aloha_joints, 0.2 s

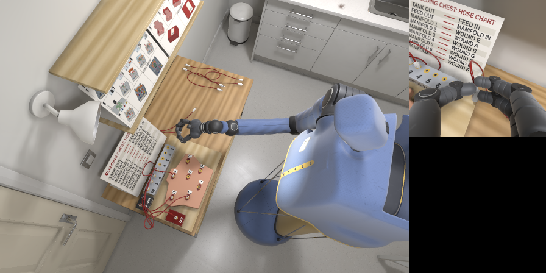R joints 2 17 -26 117 6 -56 95, 776 -83 989, 83 18 -53, 31 -94 16, 0, tips 0 -15 159, 15 3 160, -15 10 161. Torso joints 915. Base. Camera 389 439 2438, 14 -35 -93, -93 -37 0
[0.043, 0.294, -0.457, 2.039, 0.099, -0.975, 1.662, 0.00, 0.000, -0.015, 0.159, 0.015, 0.003, 0.160, -0.015, 0.010, 0.161, 0.915, 0.000, 0.000, 0.000]

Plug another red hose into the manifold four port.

[0.040, 0.293, -0.438, 1.985, -0.099, -0.748, 1.779, 0.00, 0.000, -0.002, 0.152, 0.015, -0.006, 0.154, -0.015, -0.001, 0.155, 0.915, 0.000, 0.000, 0.000]
